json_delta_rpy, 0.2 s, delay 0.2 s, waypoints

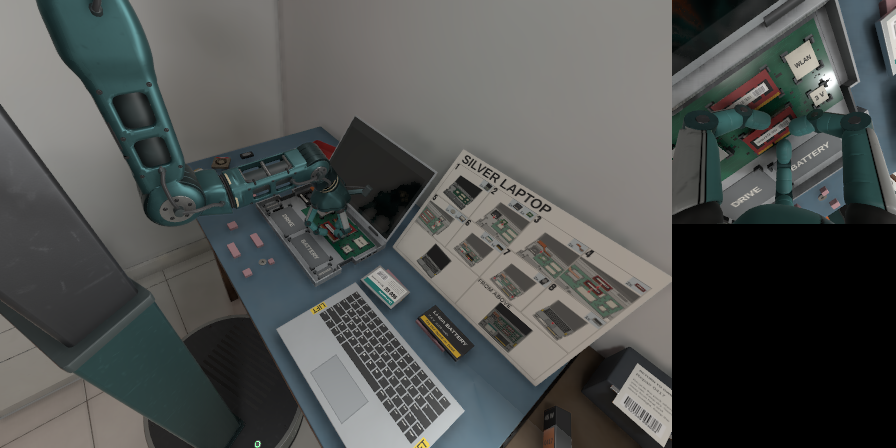R 350 -170 815, -11 -23 -97, -99 -6 13, 27, tips 0 -26 137, 13 8 133, -21 12 137. Base. Camera -140 -401 1419, 63 29 -72, 49 -87 8

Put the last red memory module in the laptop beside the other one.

{"arm": {"position": {"x": 0.5, "y": -0.2, "z": -1.6}, "rotation": {"roll": 0.0, "pitch": 0.0, "yaw": 0.1}, "grip": 0.07, "thumb": {"thumb_x": 0.0, "thumb_y": 5.6, "thumb_z": -3.0}, "index": {"index_x": -0.3, "index_y": 0.1, "index_z": -0.1}, "middle": {"middle_x": 7.4, "middle_y": -4.4, "middle_z": -4.2}}, "base": {"forward": 0.1, "left": 0.0, "turn_left": 0.0}}
